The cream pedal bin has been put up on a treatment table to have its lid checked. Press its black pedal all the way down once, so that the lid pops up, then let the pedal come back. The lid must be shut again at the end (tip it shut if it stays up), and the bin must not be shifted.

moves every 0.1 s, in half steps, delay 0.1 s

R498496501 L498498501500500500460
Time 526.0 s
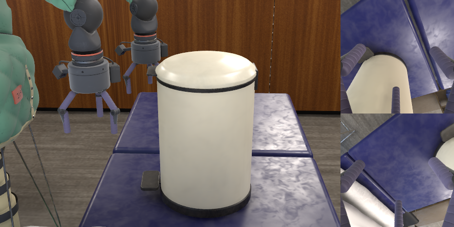C523 R456605482500600500509500600102e393484493 L480619576500600500509500600102e432497618

L491506489499498498460
L479520473499494494460
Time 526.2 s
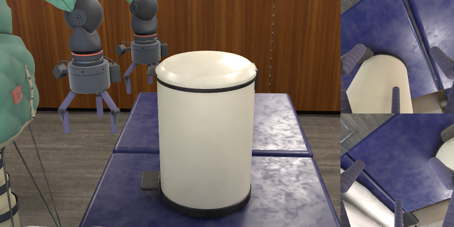C523 R456605481500600500509500600102e393484493 L480619576500600500509500600102e432497618

L469540449497488488500
L463556427496484481500
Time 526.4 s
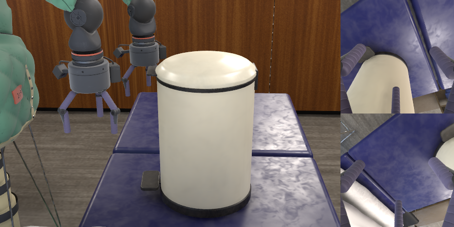C523 R456605481500600500509500600102e393484493 L478621574502600500508500600100e432497617

L465568407495482477460
L471574394495480477460
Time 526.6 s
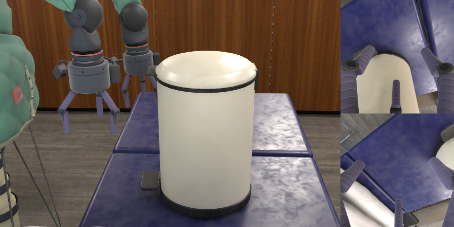C523 R456605481500600500509500600102e393484493 L475626567507600499503501600070e432499613

L481578388494478475460
L492578383494478475460
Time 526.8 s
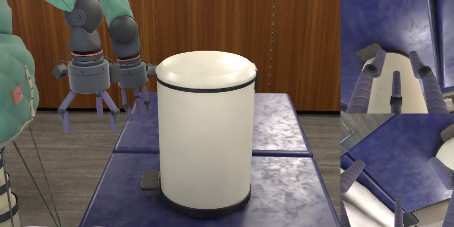C523 R456605481500600500509500600102e393484493 L473633558513599499497501600036e431503606

L503578386494478475472
R498496504 L512576388494480475500
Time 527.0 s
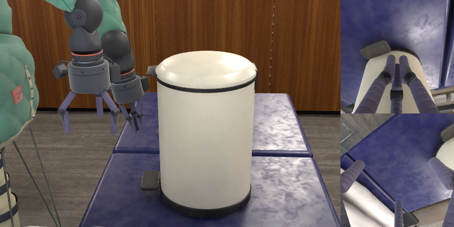C523 R456605481500600500509500600102e393484493 L473640549520598499491503600002e430510597

L517570401495480477500
L520560418495484480500
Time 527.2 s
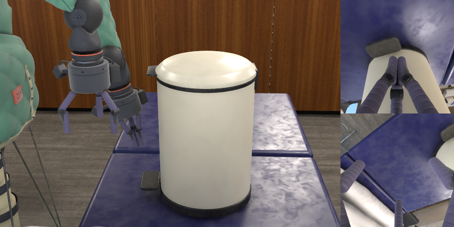C523 R456605481500600500509500600102e393484493 L474646539526596499485505599002e429517589

L516542446496488486500
L510522470497494490500
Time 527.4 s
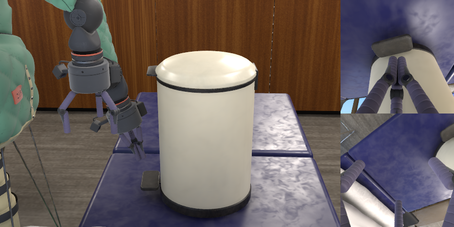C523 R456605481500600500509500600102e393484493 L476652532531595500481506598002e427525583

hold
hold
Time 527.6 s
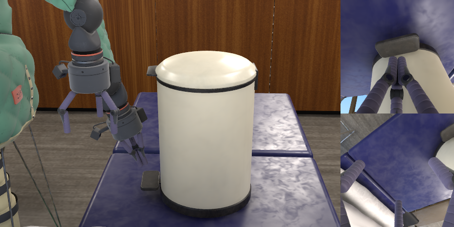C523 R456605482500600500509500600102e393484493 L476654530534594500479508598002e426530580

hold
hold
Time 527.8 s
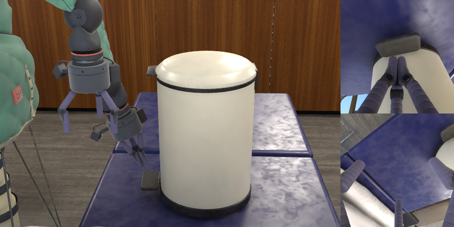C523 R456605482500600500509500600102e393484493 L477654530534594499479508598002e426530580

L499496503
hold
L499492505
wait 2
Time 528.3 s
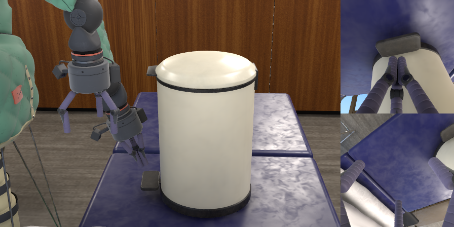C523 R456605482500600500509500600102e393484493 L477654530534594499479508598002e426530580

hold
hold
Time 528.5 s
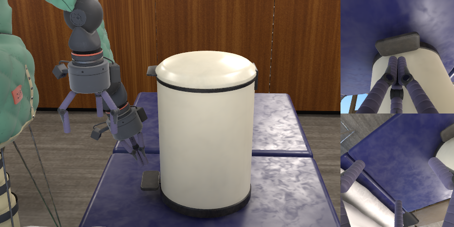C523 R456605482500600500509500600102e393484493 L477653530534594499479508598002e426529580

L505512504
L512528504
L516546507
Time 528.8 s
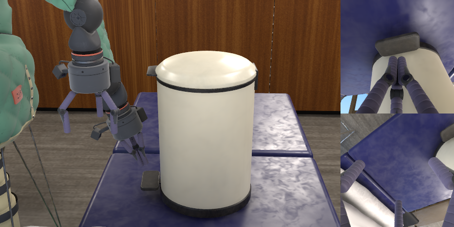C523 R456605482500600500509500600102e393484493 L477653530534594499479508598002e426530580

L518554506
L512552504
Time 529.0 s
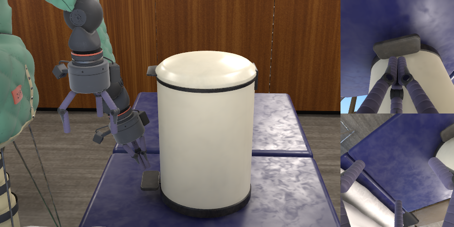C523 R456605482500600500509500600102e393484493 L478657531534594500479508598002e427534580

L504546502
L499540503
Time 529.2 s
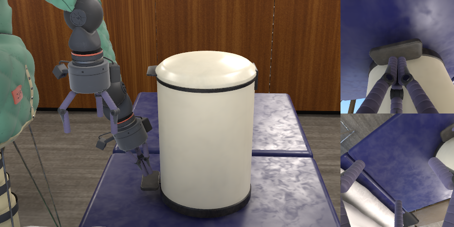C523 R456605482500600500509500600102e393484493 L480662531534594500479508598002e427539580

L498536504
L498544504
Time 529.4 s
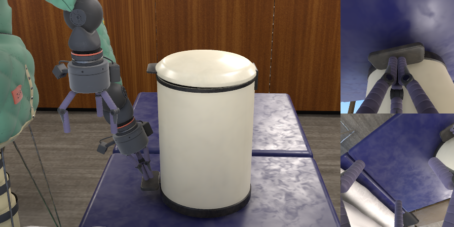C523 R455605482500600500509500600102e393483493 L480664531534594499479508598002e428541580

L498548504
L498544504
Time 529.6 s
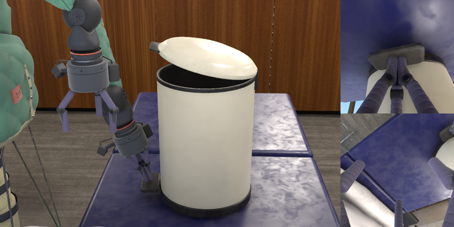C523 R455605482500600500509500600102e393484493 L480666531534594499479509597002e428543580

L498538504
hold
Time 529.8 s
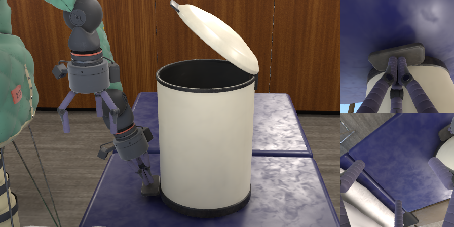C523 R456605482500600500509500600102e393484493 L480669531534594499479508597002e427545580

L497518502
hold
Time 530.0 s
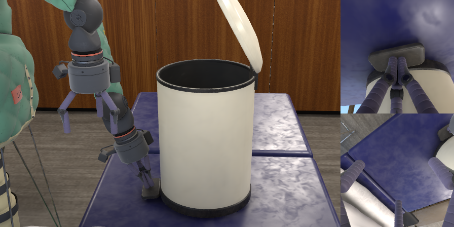C523 R456606482500600500509500600102e393484493 L480671531534594499479508597002e427547579

hold
hold
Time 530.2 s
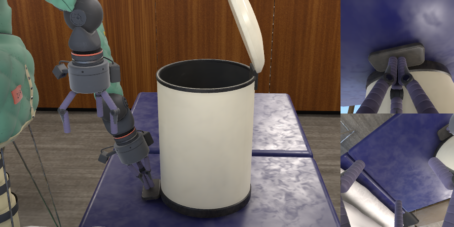C523 R456605482500600500509500600102e393484493 L480671531534594499479508597002e427548579

L497492502
L497474502
L497452502
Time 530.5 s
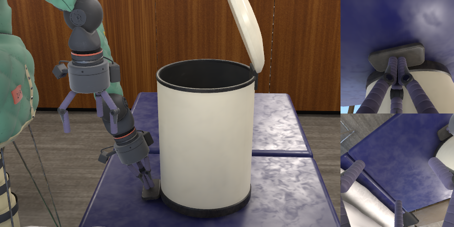C523 R456605482500600500509500600102e393484493 L480671531534594499479508597002e427548579

L497430502
L489416502
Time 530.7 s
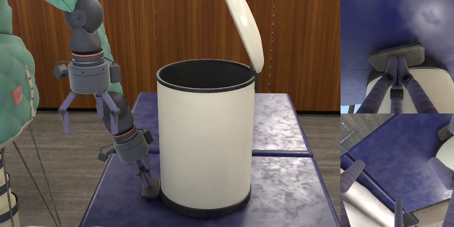C523 R456606481500600500509500600102e393484493 L480669531534594499480508598002e427545580

L479408504
L458402504e489402502
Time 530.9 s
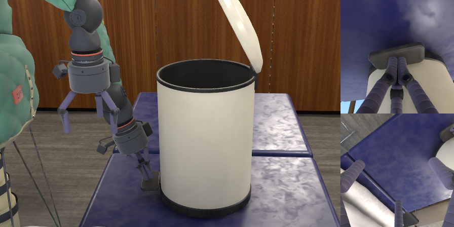C523 R456605482500600500509500600102e393483493 L480662531535594499480508598002e427539580

L441398503501500502540
L427398502501500502540
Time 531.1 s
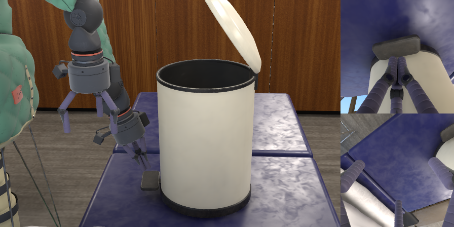C523 R456605482500600500509500600102e393484493 L477655531535594499480508598002e426531581

L422402503500498500540
L428414504500498500540
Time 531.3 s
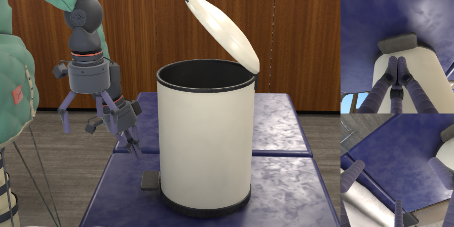C523 R456605482500600500509500600102e393484493 L472646531534594499480508598002e424522581

L442430505500500500540
L464454503501500502540
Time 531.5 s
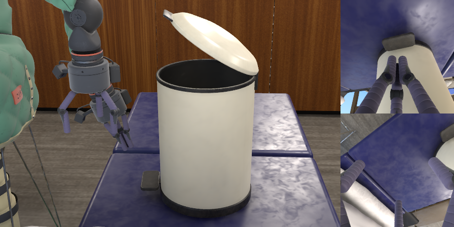C523 R456605482500600500509500600102e393484493 L466639531535594499479509597012e420513581

L480476502501500502540
L492490502501500502540
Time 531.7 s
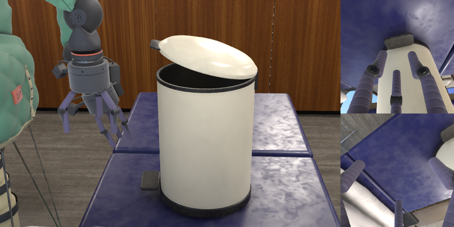C523 R456605482500600500509500600102e393484493 L462634531535594499479508597049e418509582

L497496502500500500536
hold
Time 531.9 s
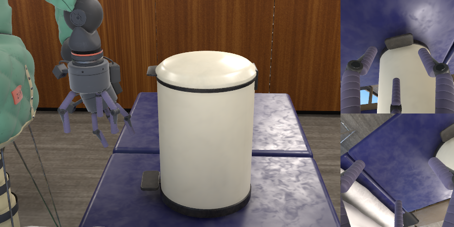C523 R456605482500600500509500600102e393484493 L461634531534594500479508597083e417508582

hold
hold
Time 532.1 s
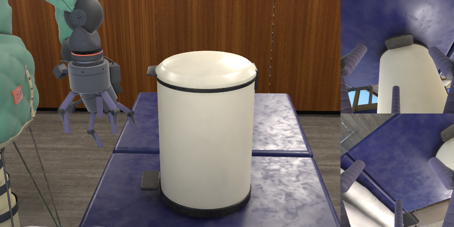C523 R456605482500600500509500600102e393484493 L461634531534594500479508597100e417508582

hold
hold
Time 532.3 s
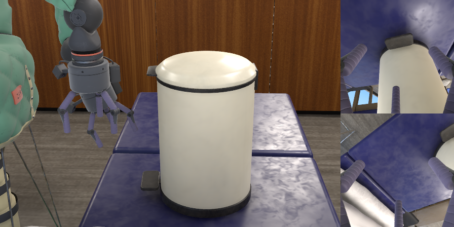C523 R456605482500600500509500600102e393484493 L461634531534594500479508597100e417508582

hold
hold
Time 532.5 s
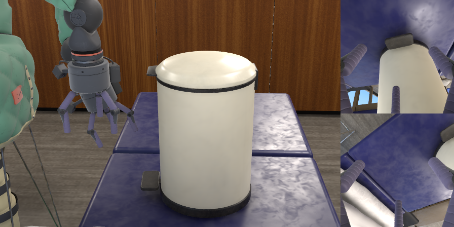C523 R456605482500600500509500600102e393484493 L461634531534594500479508597100e417508582

hold
hold
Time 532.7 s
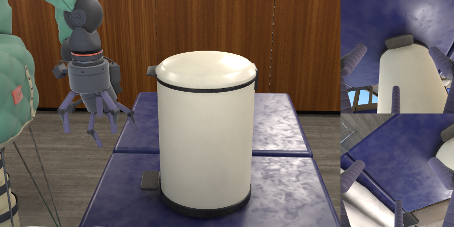C523 R456605482500600500509500600102e393484493 L461634531534594500479508597100e417508582

hold
hold
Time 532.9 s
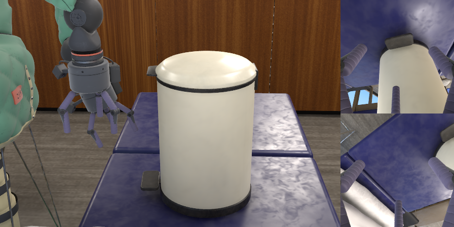C523 R456605482500600500509500600102e393484493 L461634531534594500479508597100e417508582

done
